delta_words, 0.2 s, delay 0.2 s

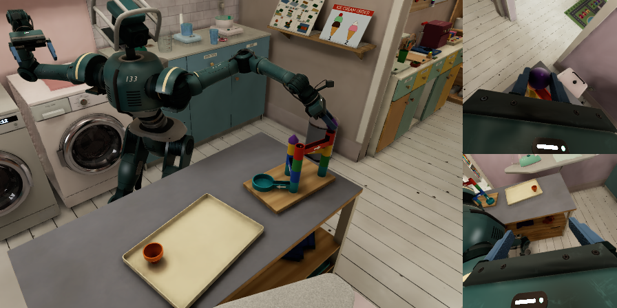R -728 415 1210, 51 55 -66, -77 -5 -63, 110. L 397 615 1089, 70 70 -15, -21 -1 -98, 39. Base. Camera 889, 1 57 82, 100 -1 0

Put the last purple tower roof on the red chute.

R right 0 L right 2 down 22 away 2 tipaway 0 close 10 B500500500
